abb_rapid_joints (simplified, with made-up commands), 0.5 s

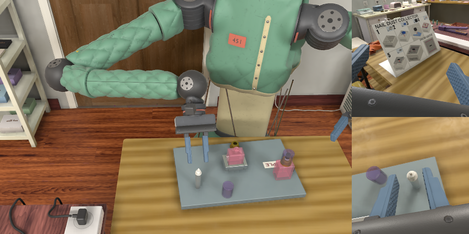R joints 71 44 -72 136 -140 81 63, 651 -37 123, 67 31 -67, 43 -90 0, 35. L joints 46 89 -41 143 17 -31 -120, 637 328 302, 92 -38 -7, -39 -88 -29, 110. Torso joints 468. Camera 1243 115 841, -69 -25 -68, -34 94 -1
T_ROB_R: MoveAbsJ [70.6,43.9,-72.4,136.4,-139.9,80.5,63.0], v10, fine, tool0;
T_ROB_R: g_MoveTo 34.6;
T_ROB_L: MoveAbsJ [46.4,89.5,-41.1,142.7,17.2,-31.4,-120.0], v10, fine, tool0;
T_ROB_L: g_MoveTo 110.0;
Set_torso [468.4];

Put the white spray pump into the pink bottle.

T_ROB_R: MoveAbsJ [69.1,43.0,-73.2,134.2,-142.3,78.7,62.4], v60, fine, tool0;
